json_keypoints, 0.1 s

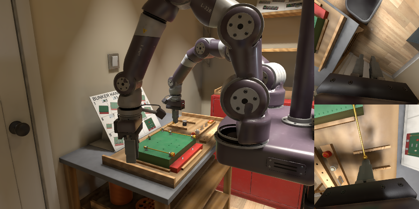R 533 -337 86, 0 0 -100, 100 0 0, 0. L 347 274 180, 0 0 -100, -40 92 1, 20. Base. Camera -60 756 494, 53 -81 -24, -84 -54 -3
{"right": {"points": [533.5, -337.2, 206.2, 523.3, -337.1, 86.2, 543.3, -337.2, 86.2]}, "left": {"points": [347.8, 273.9, 299.8, 339.1, 292.9, 179.9, 355.5, 255.9, 179.7]}, "base": [0.0, 0.0, 0.000]}

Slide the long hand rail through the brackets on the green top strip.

{"right": {"points": [533.8, -320.6, 206.6, 523.6, -320.5, 86.6, 543.6, -320.6, 86.6]}, "left": {"points": [347.8, 273.7, 299.8, 339.1, 292.8, 179.9, 355.5, 255.7, 179.7]}, "base": [0.0, -0.1, 0.000]}
